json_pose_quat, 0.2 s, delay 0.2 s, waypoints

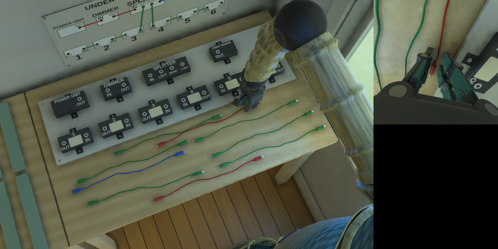R 665 -267 29, -2 -6 -100, 99 -11 -1, 20. Camera 224 287 1571, 30 -19 -94, -53 -85 0
{"arm": {"position": [0.665, -0.267, 0.029], "rotation": [0.016, 0.744, 0.667, -0.026], "gripper": 0.020}}

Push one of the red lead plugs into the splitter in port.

{"arm": {"position": [0.665, -0.267, 0.018], "rotation": [0.017, 0.747, 0.664, -0.025]}}
